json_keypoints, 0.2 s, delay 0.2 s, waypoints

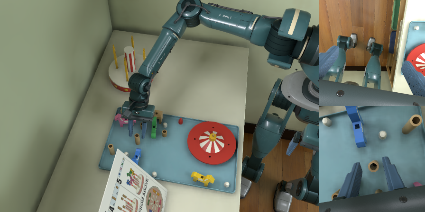R 370 -594 854, 40 9 -91, 23 -97 1, 37. L 349 -47 1060, 0 0 -100, 0 -100 0, 110. Base. Camera 877 -272 1870, -53 -24 -82, -40 91 -1
{"right": {"points": [321.9, -604.2, 963.1, 363.6, -566.3, 853.5, 376.6, -621.3, 854.0]}, "left": {"points": [349.3, -46.8, 1180.5, 349.3, -111.8, 1060.4, 349.3, 18.2, 1060.5]}, "base": [0.0, 0.0, 0.000]}

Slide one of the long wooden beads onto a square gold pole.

{"right": {"points": [320.4, -605.2, 940.7, 362.6, -567.5, 831.2, 375.6, -622.5, 831.9]}, "left": {"points": [349.3, -46.7, 1180.5, 349.3, -111.7, 1060.4, 349.3, 18.3, 1060.5]}, "base": [-0.2, -0.3, 0.001]}
